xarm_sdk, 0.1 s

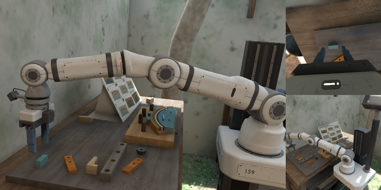R 347 -704 96, 0 0 -100, -100 -3 0, 55. Base. Camera 963 -255 457, -95 -20 -25, -23 97 7
arm.set_servo_cartesian([346.9, -703.7, 96.2, -180.0, 0.0, -88.0])
arm.set_gripper_position(422)
base.move(0.0, 0.0, 0.0)

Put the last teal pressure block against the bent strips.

arm.set_servo_cartesian([347.2, -704.1, 88.2, -179.9, -0.2, -88.0])
